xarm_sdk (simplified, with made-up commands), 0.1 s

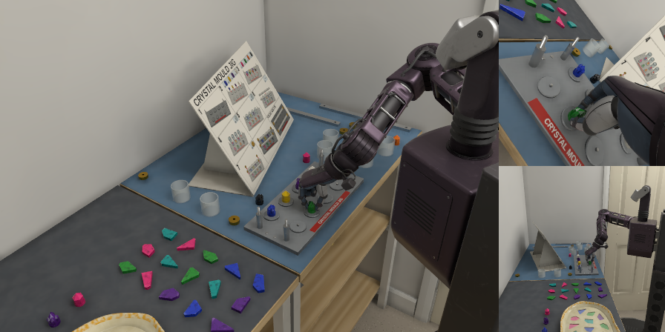R 367 88 34, 1 1 -100, 70 72 1, 4, tips 13 28 104, 13 50 105, 5 38 53, -8 36 47, -18 35 43. Base. Camera -375 555 759, 76 -32 -57, -42 -90 -6
arm.set_servo_cartesian([367.1, 87.8, 33.9, 179.4, 0.1, 136.0])
arm.set_gripper_position(38)
arm.move_thumb(13.2, 28.0, 104.4)
arm.move_index(13.1, 50.4, 104.7)
arm.move_middle(5.1, 38.1, 53.2)
arm.move_ring(-8.1, 36.4, 46.9)
arm.move_little(-18.4, 35.1, 43.1)
base.move(0.0, 0.0, 0.0)

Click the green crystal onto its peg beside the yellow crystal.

arm.set_servo_cartesian([366.8, 87.6, 23.2, 179.8, 0.0, 135.9])
arm.set_gripper_position(0)
arm.move_thumb(15.6, 48.8, 95.6)
arm.move_index(16.3, 32.1, 97.2)
arm.move_ring(-8.2, 36.5, 46.7)
arm.move_little(-18.1, 34.6, 43.5)
